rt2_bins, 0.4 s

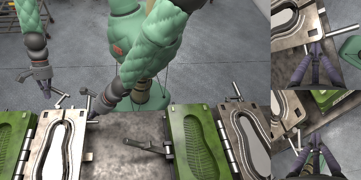R 595 -84 854, 41 38 -83, 68 -74 0, 2. L 521 132 841, 47 -36 -81, -60 -80 0, 2. Camera 627 464 1523, -41 -35 -84, -67 75 2

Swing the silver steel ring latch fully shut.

0 128 128 128 128 128 128 254 132 123 128 128 128 128 254
